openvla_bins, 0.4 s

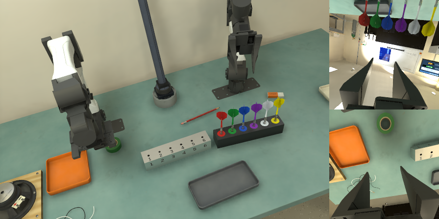R -214 101 936, 14 69 71, 95 -30 10, 75. L 261 -127 961, 0 89 -45, 99 -6 -13, 50. Camera 869, -13 -70 -70

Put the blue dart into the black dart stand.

done
